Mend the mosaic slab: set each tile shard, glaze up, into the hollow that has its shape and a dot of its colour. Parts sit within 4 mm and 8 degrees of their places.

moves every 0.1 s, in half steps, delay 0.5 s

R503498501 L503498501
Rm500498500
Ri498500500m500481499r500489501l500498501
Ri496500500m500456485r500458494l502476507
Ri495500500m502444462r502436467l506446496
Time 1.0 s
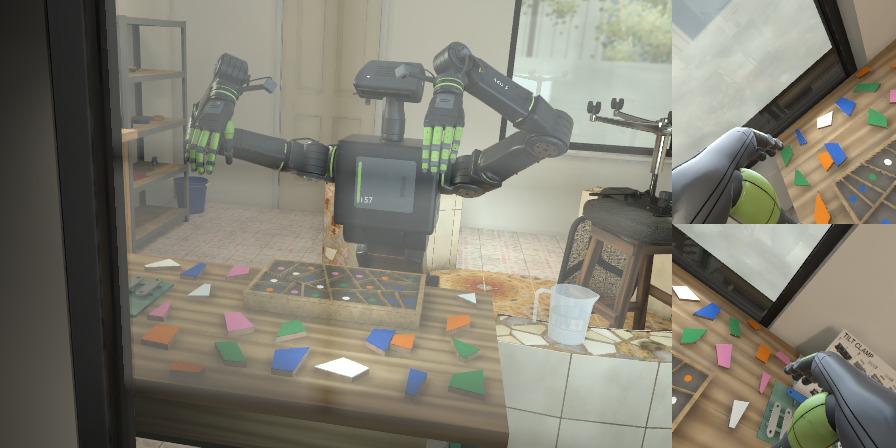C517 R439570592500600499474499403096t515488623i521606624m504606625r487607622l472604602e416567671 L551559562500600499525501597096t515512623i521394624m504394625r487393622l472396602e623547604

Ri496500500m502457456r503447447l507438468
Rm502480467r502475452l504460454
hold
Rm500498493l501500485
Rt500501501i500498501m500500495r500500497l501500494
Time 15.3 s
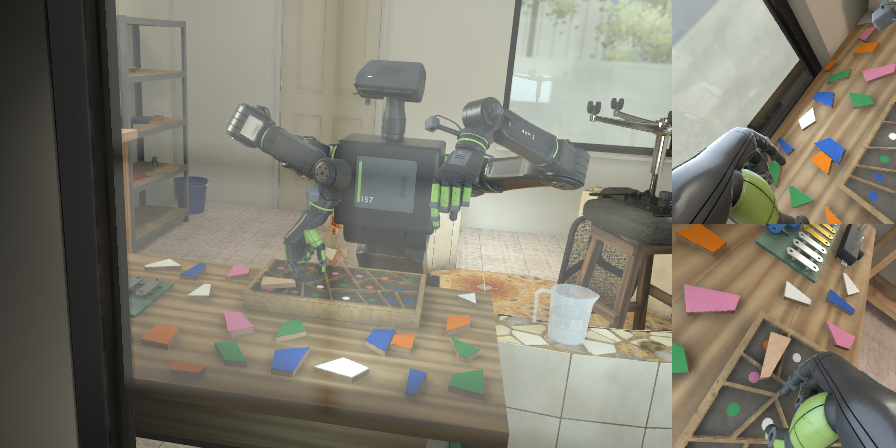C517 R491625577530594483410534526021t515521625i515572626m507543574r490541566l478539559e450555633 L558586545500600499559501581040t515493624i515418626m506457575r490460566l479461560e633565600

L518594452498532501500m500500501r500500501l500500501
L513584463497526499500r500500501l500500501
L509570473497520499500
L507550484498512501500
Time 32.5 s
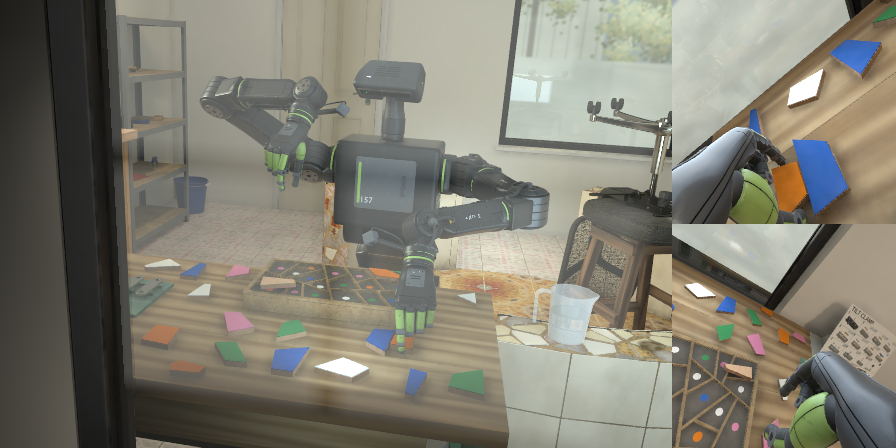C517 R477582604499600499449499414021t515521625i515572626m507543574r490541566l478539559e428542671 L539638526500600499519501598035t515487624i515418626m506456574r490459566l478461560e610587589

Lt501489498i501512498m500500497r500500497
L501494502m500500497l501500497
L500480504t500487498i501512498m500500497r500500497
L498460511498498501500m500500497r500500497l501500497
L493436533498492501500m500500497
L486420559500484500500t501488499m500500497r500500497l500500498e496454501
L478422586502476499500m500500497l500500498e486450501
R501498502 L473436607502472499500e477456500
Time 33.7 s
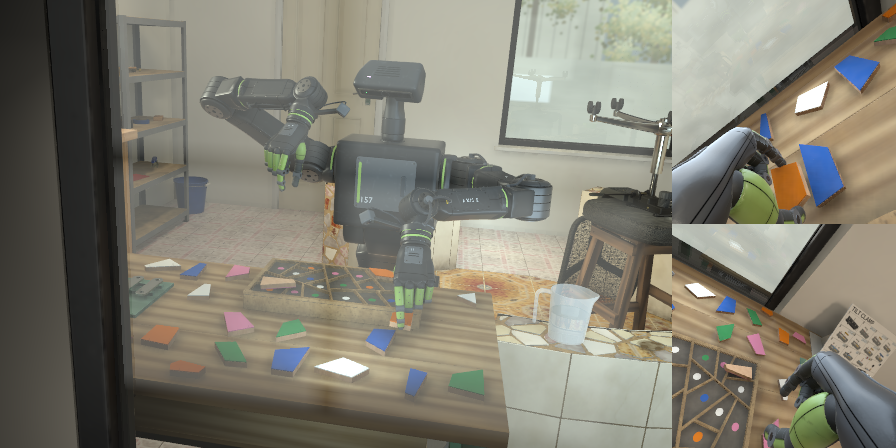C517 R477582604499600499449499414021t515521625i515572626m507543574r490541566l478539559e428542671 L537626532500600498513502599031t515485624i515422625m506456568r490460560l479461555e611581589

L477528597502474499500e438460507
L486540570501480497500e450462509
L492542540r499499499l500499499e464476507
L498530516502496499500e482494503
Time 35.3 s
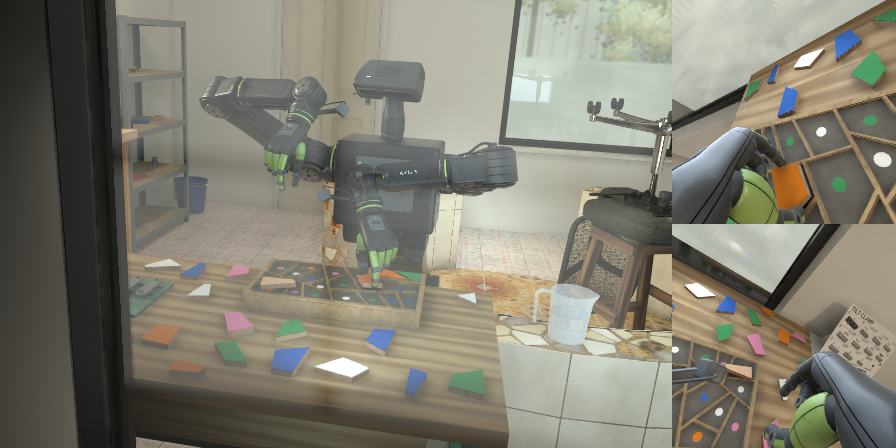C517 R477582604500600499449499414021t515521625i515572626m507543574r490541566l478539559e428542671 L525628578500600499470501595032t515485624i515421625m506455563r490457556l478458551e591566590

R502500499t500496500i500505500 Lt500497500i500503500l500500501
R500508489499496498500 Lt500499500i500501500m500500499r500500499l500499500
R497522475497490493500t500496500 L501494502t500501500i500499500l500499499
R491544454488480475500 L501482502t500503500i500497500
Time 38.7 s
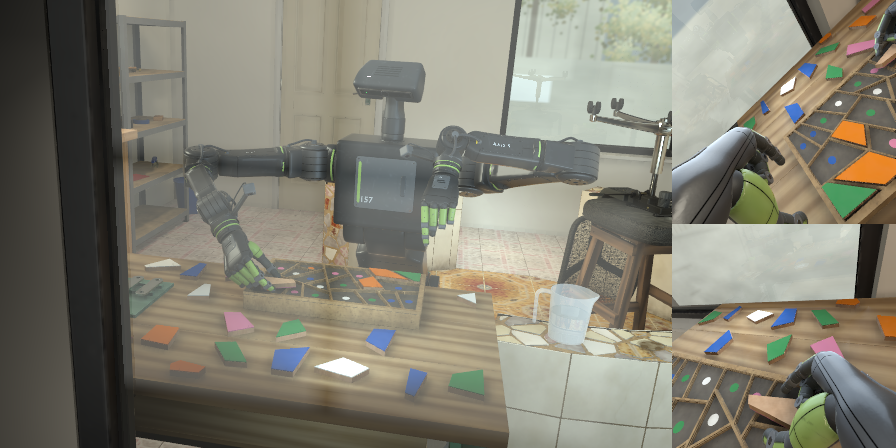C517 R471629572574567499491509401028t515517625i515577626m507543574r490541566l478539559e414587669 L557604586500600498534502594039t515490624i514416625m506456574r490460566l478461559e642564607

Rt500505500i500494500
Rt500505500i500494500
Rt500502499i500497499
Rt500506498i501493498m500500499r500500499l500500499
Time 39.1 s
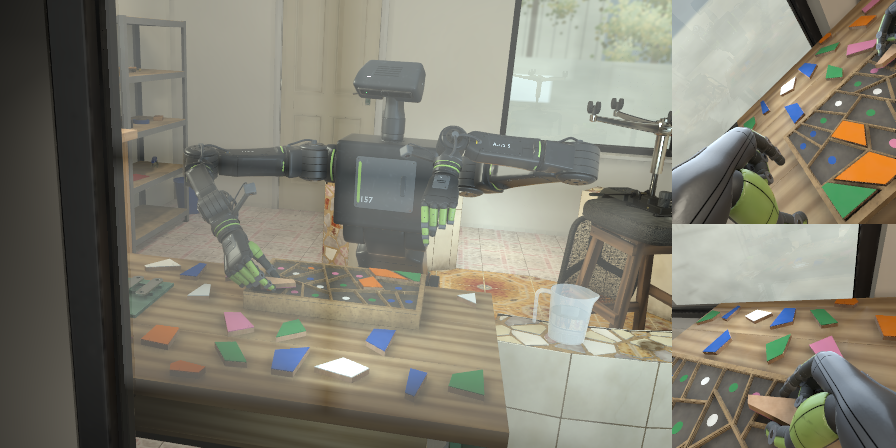C517 R471629572574567499490510401017t515524625i515570626m507543574r490541566l478539559e414586669 L557604586500600498534502594039t515490624i514416625m506456574r490460566l478461559e642564607

Rt501510497i502489497m500500497r500500497l501500497
Rt501512497i502488497
R501492502t501513497m500500497r500500497
R501486502m500500497r500500497l501500498
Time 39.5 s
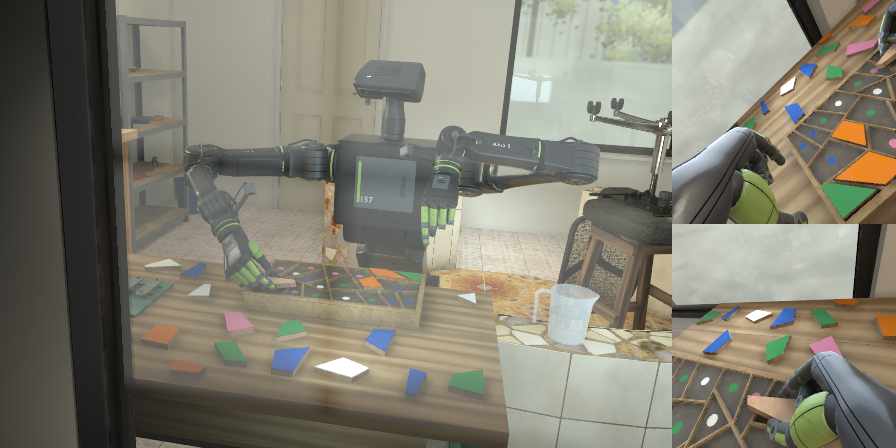C517 R471629572574567499490510401012t515527625i515566626m507543574r490541566l478539559e414586669 L557604586500600498534502594039t515490624i514416625m506456574r490460566l478461559e642564607

R500476500m500500497l500500498
R500472500499500503500m500500497r500500497l500500498
R492468497501500513500i501488496m500500497r500500497l500500498
R484468493502502523500
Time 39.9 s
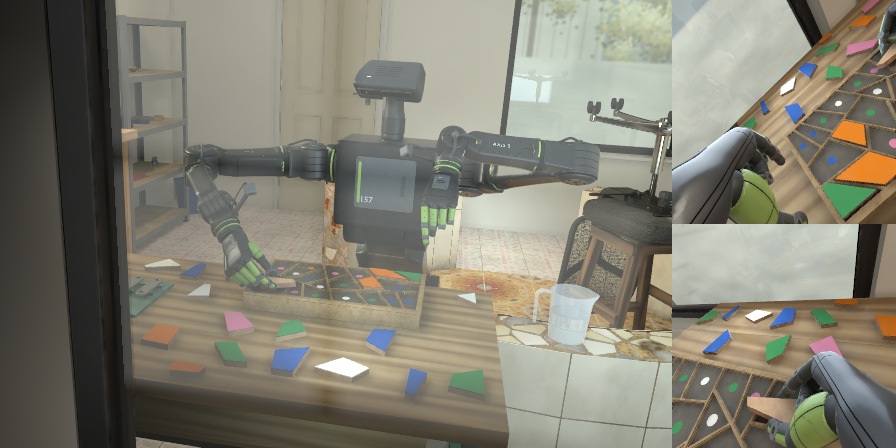C517 R471629572574567499490510401011t515528624i516564626m507543571r490541563l479539557e414586669 L557604586500600498534502594039t515490624i514416625m506456574r490460566l478461559e642564607

R477466490502504532500m500500497r500501497l500501498
R472466487502504538500
R468464484504504543500
R466466483505504547500t502512497m500501498r499501499l500501499
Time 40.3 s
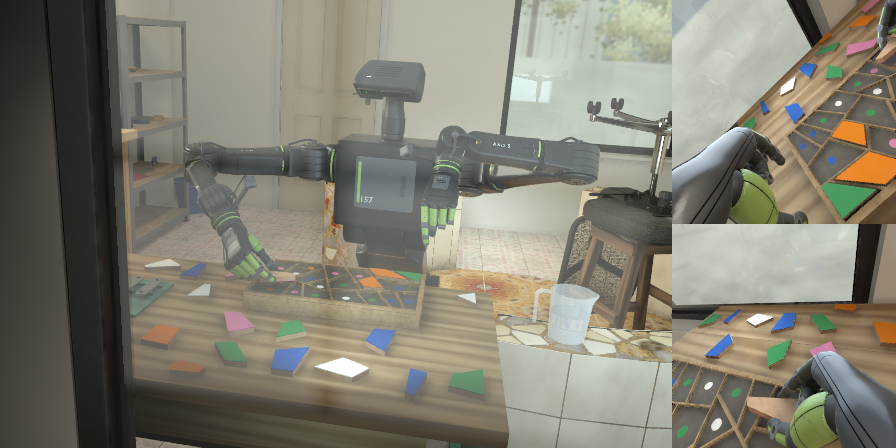C517 R471625572573569499489509401010t515528624i516564626m507543568r490540560l479540555e414585669 L557604586500600498534502594039t515490624i514416625m506456574r490460566l478461559e642564607

R463470482507506551500e526444468
R462476480508506555500
R460480479511506556500
R460488479511508556500
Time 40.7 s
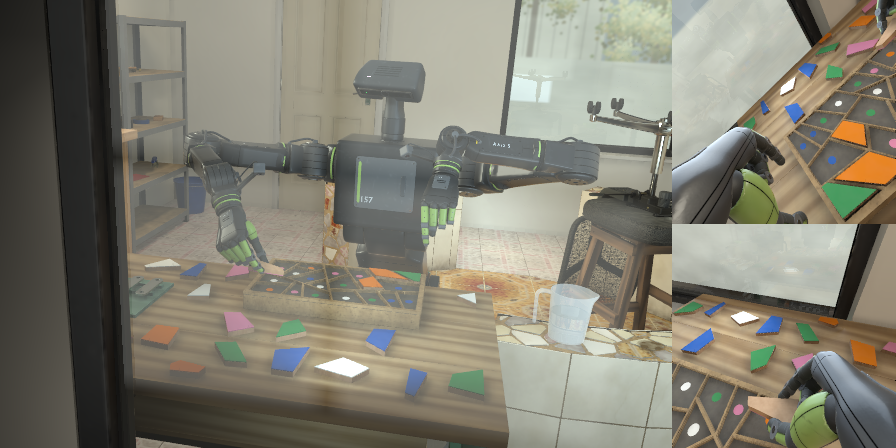C517 R464619569554584498485508401010t515528624i515564625m507543565r490541557l478540552e416577667 L557604586500600498534502594039t515490624i514416625m506456574r490460566l478461559e642564607

R460496479512508558500
R458504480514508557500
R457512478515508556500
R457520478515508556500
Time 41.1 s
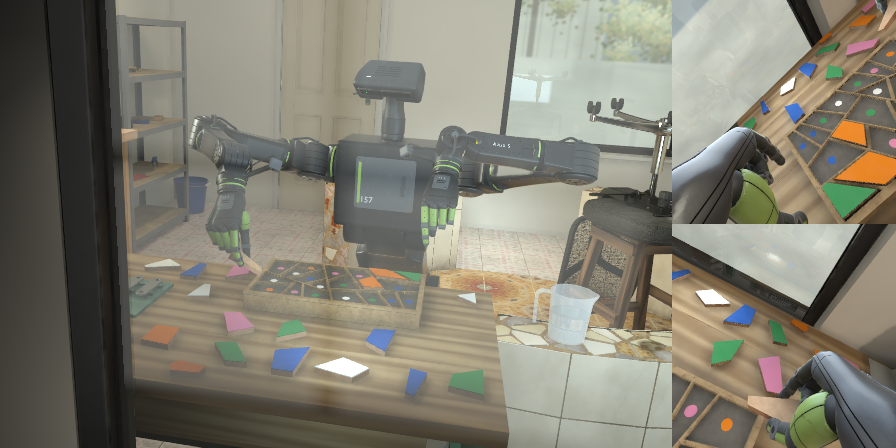C517 R455614565518598502478506403011t516528624i515564625m507544563r490542556l478541552e421566660 L557604586500600498534502594039t515490624i514416625m506456574r490460566l478461559e642564607

R460526479517508556500
R460530479517508554500
R460532479517508549500e552536441
R463534482517508545500e546552446
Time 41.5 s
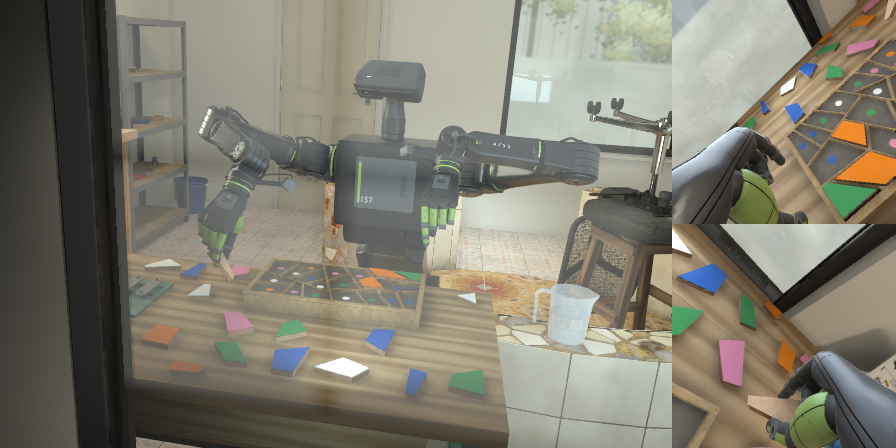C517 R445613561482598510470504405011t516528624i515564625m507544563r490542556l478541552e430558650 L557604586500600498534502594039t515490624i514416625m506456574r490460566l478461559e642564607

R464534484517506543500e541560452
R466532485515506539500e539568457
R472528487513506534500e536568465
R477522490511504528500e530562473
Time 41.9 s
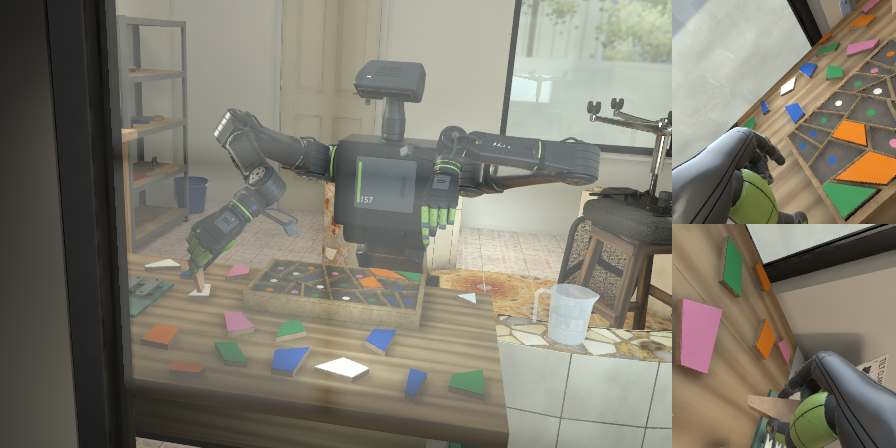C517 R434618556446581523463502407011t516528624i515564625m507544563r490542556l478541552e442559637 L557604586500600498534502594039t515490624i514416625m506456574r490460566l478461559e642564607

R486512497507502517500e518536486
hold
hold
R499498503
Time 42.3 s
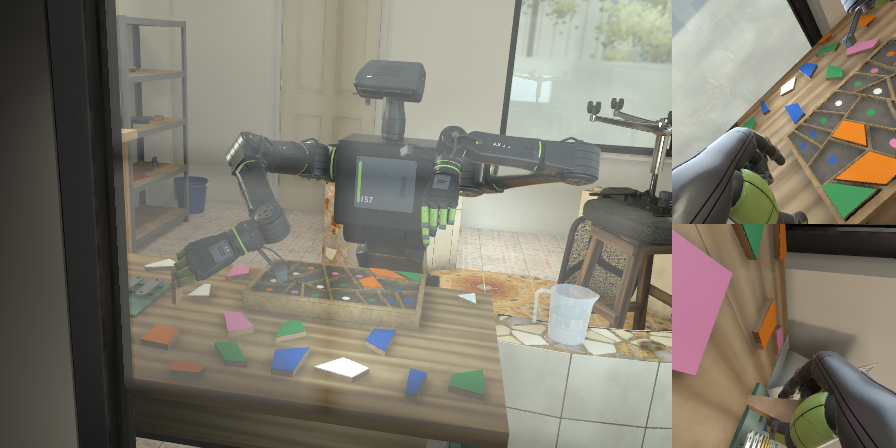C517 R425625552425554537456500410011t516528624i515564625m507544563r490542556l478541552e451571627 L557604586500600498534502594039t515490624i514416625m506456574r490460566l478461559e642564607

Rt500512497i502489497m500501500r500501499
R501500502
R503512501499500496500t499510498i501491498
R506524500498500494500t500509498i501492498
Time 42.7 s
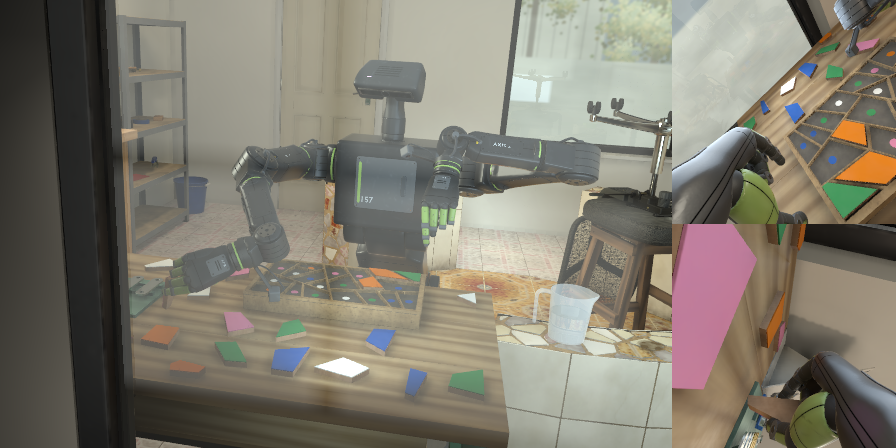C517 R422627551420545540455499411011t516528624i515564625m507544563r490542556l478541552e455579624 L557604586499600498534502594039t515490624i514416625m506456574r490460566l478461559e642564607

R512520498498500494500t500508498
R517508493495500493500i501492498m500500501r500500501
R517506493494500490500t502507498i501493498
R515506494493500488500m500499502l501500501
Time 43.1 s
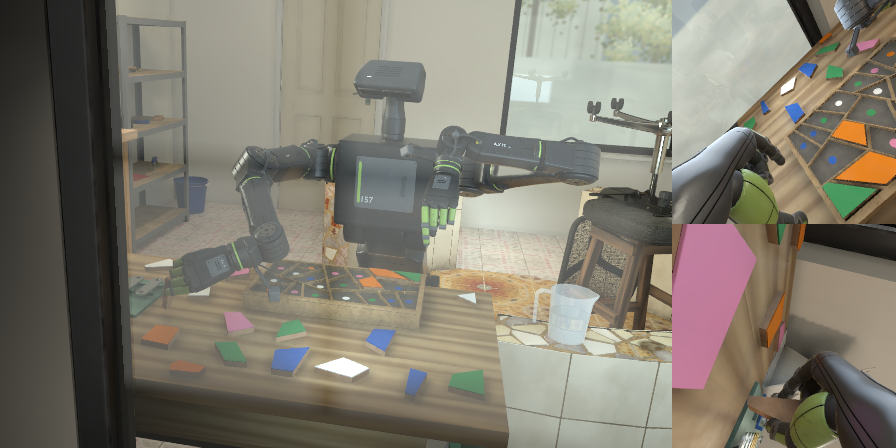C517 R422627551420545540455499411011t515528624i515564625m507545563r490543556l478541551e455579624 L557604586499600498534502594039t515490624i514416625m506456574r490460566l478461559e642564607

R513504495492500484500r500500501
R513504495490500480500t501506499
R511504496486500475500
R509506496485500472500t501505499i501494499m499500501r500500501l500499501
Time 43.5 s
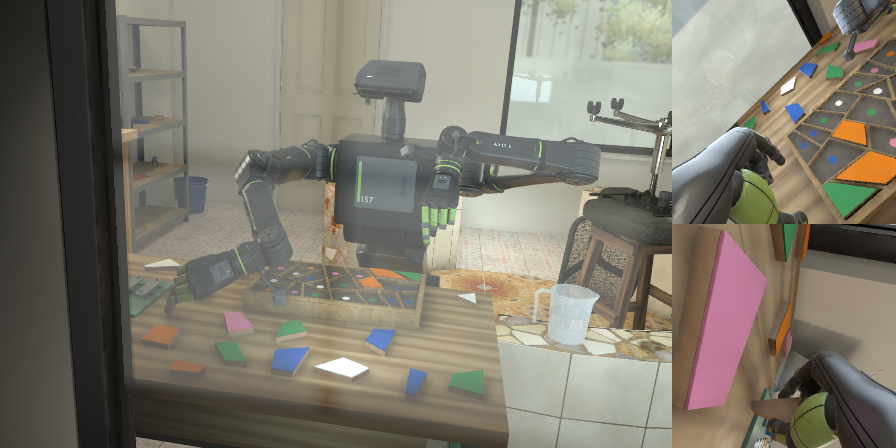C517 R425631549423550539455499411011t514528624i515565625m507545563r490543556l478541551e457581623 L557604586499600498534502594039t515490624i514416625m506456574r490460566l478461559e642564607

R508508499484500470500i501495499m499500502r500499502
R506508500483500468500m500500503l500499502
R503508501483500466500t500505499
R501506502483500466500r500500501
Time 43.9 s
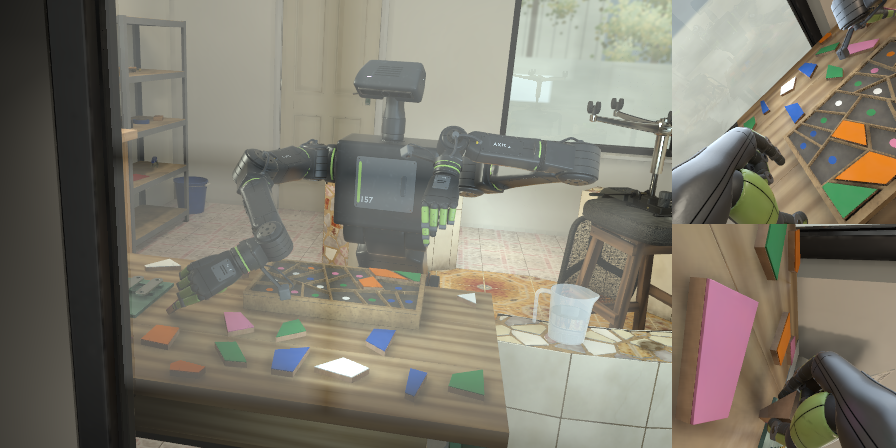C517 R428633548429560536455500411011t515528624i515565625m507544565r490542557l479541552e456580623 L557604586499600498534502594039t515490624i514416625m506456574r490460566l478461559e642564607

R501506502483500466500
R501506502483500468500
R499504503490500480500
hold
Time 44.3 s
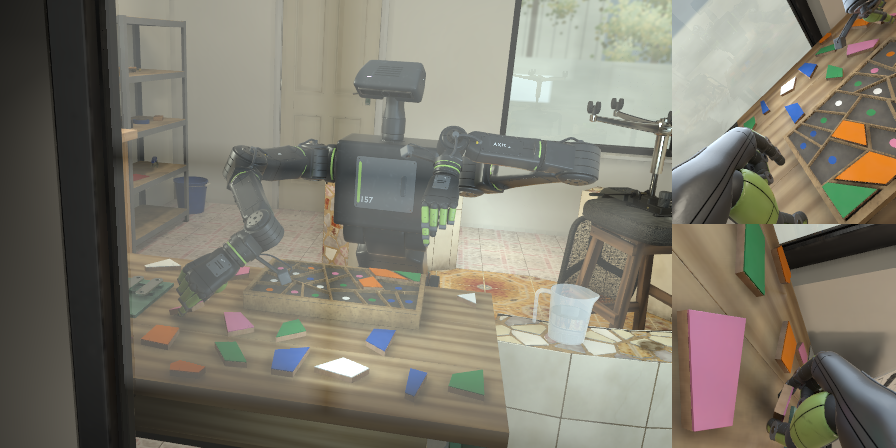C517 R431636546446580527455499411011t515528624i515565626m506544567r490542559l478540554e449579627 L557604586499600498534502594039t515490624i514416625m506456574r490460566l478461559e642564607

hold
Rt500504499i500496499
Rt500501500i500499500
R501498502t500499500i500501500
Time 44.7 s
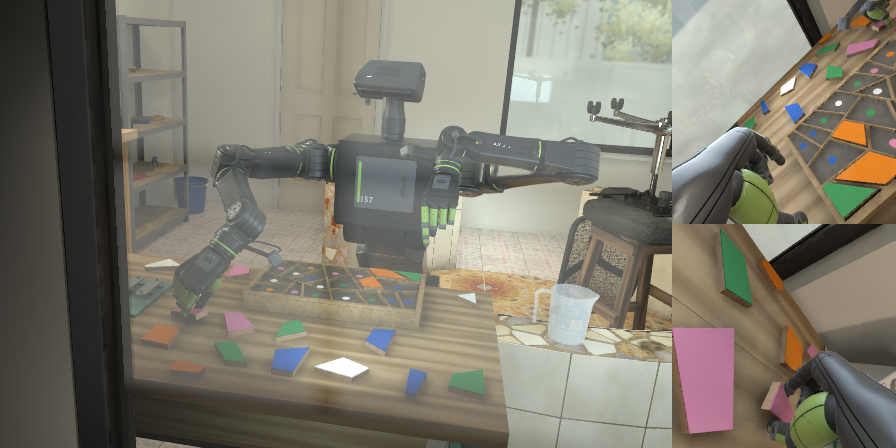C517 R432638546467593516455499411011t515528624i515565625m507544567r490542560l478540554e440579633 L557604586499600498534502594039t515490624i514416625m506456574r490460566l478461559e643564607

R501496502499502498500t500497500i500504500
R497492503493502488500t500495500i500506500
R493488505488500475500t500491500i500510500m500500502r500500502l500500502
R490484506484500470500t500493500i500507500m500499504r500498503
R491484505484500470500m499499505r500498504
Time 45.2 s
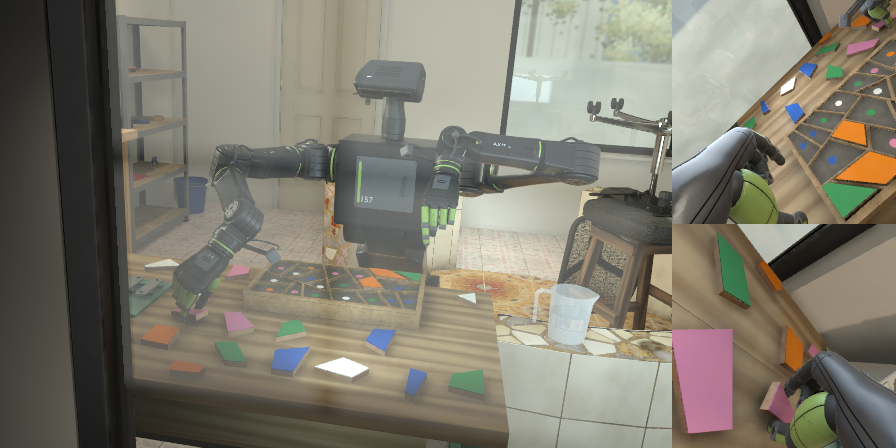C517 R432638546467593516455499411011t515528624i515565625m507544567r490542560l478540554e439579634 L557604586499600498534502594039t515490624i514416625m506456574r490460566l478461559e642564607

R493486505485502472500t500499500m499500504l500500502
R495488504486502475500m500500503r500500502
R495492504492500484500r500500502
Rm500500501l501500501
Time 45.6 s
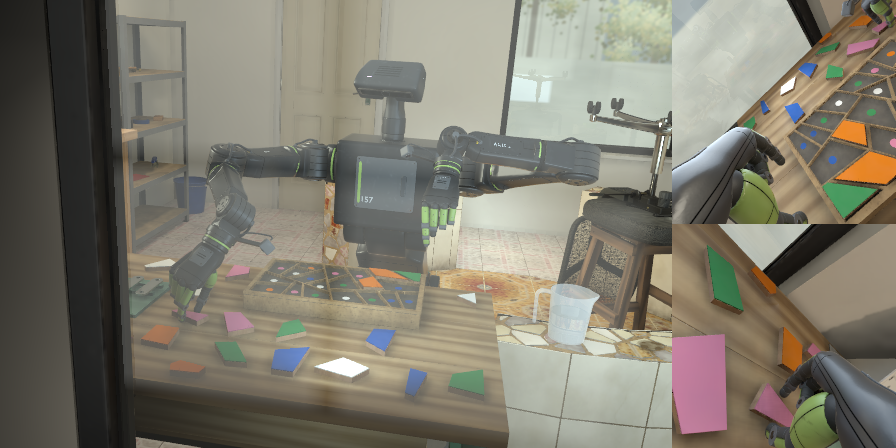C517 R432637546479597511454500411022t515521624i515573626m507544569r490542561l478540555e436579637 L557604585499600498534502594039t515490624i514416625m506456574r490460566l478461559e642564607

Rr500500501
R503496501l501500501
R503498501t501505500i500495500l500499501
R505510502500502500500l500499501
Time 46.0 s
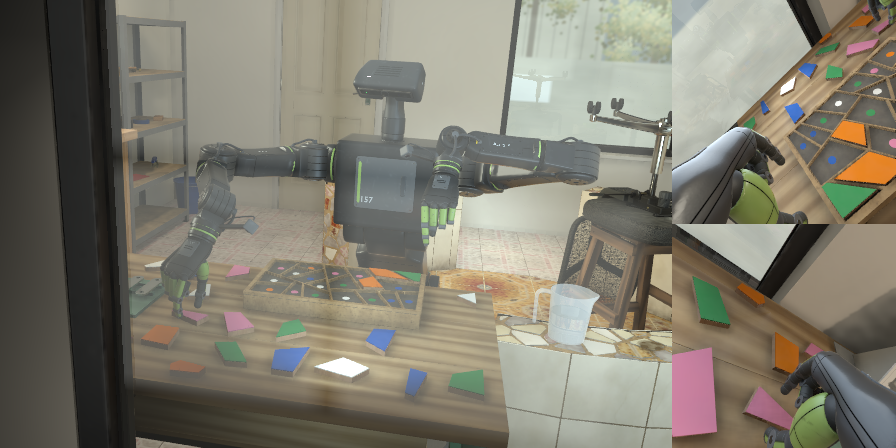C517 R431635546498600500454499411026t514518624i515575626m506543573r490540564l478540558e429581643 L557604586500600498534502594039t515490624i514416625m506456574r490460566l478461559e642564607

R508520503t501505500i500495500
R508516503498502501500t500504500i500494500
Rt500504500i500494500
Rt500504500i500494500
